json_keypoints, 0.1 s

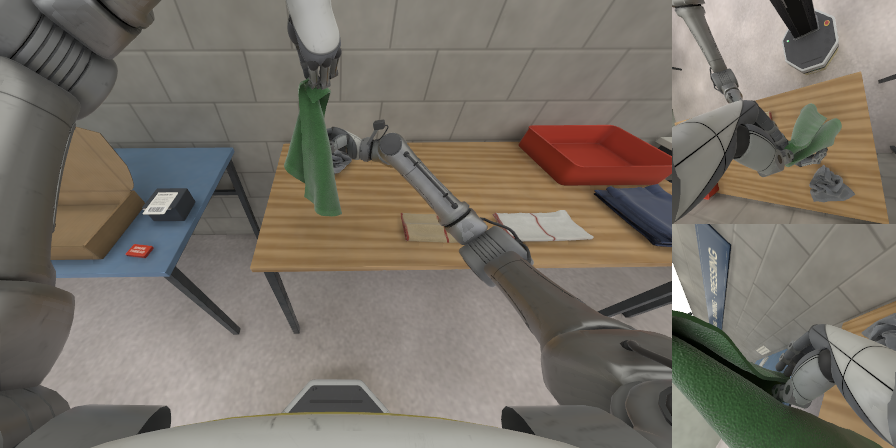R 717 75 291, -32 94 -9, 95 32 0, 21, tips 15 32 134, 25 69 136, 7 69 136, -11 70 131. L 656 53 481, 68 13 -72, 60 47 65, 0, tips 18 -47 132, 19 -64 136, 6 -60 135, -11 -55 131. Base. Head 0 49. Camera 135 0 622, 66 0 -75, 0 -100 0
{"right": {"points": [754.7, -38.2, 302.3, 697.4, 68.6, 291.4, 736.4, 81.6, 291.5], "thumb": [15.5, 32.0, 134.4], "index": [24.6, 69.2, 135.7], "middle": [6.6, 69.4, 135.5], "ring": [-11.2, 70.4, 131.4]}, "left": {"points": [574.6, 37.8, 567.5, 662.1, 57.7, 487.2, 650.1, 48.4, 474.2], "thumb": [18.2, -47.4, 131.9], "index": [18.7, -63.9, 136.0], "middle": [6.3, -59.8, 134.8], "ring": [-11.0, -55.2, 131.4]}, "base": [0.0, 0.0, 0.000], "head": [0.001, 0.848]}

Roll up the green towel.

{"right": {"points": [755.0, -38.3, 294.8, 697.8, 68.6, 283.9, 736.5, 81.5, 283.9], "thumb": [15.2, 32.0, 134.4], "index": [24.6, 68.9, 135.2], "middle": [6.6, 69.8, 135.0]}, "left": {"points": [574.7, 37.7, 567.5, 662.2, 57.7, 487.3, 650.1, 48.4, 474.3], "thumb": [21.4, -73.9, 118.4], "index": [21.1, -40.9, 126.3], "middle": [6.1, -50.1, 129.9], "ring": [-11.0, -56.0, 131.4]}, "base": [-0.1, -0.2, 0.000]}
